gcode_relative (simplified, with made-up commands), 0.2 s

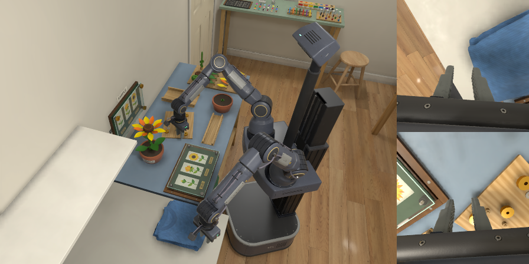R 513 -267 71, 0 0 -100, 50 -86 0, 26. L 522 398 131, 1 0 -100, 50 -86 0, 28. Base. Camera 697 913 1335, -17 -67 -72, -98 22 2

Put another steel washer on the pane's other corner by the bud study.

T1 G91 G1 X14.2 Y-45.1 Z-0.4
T2 G91 G1 X0.0 Y-0.5 Z0.2
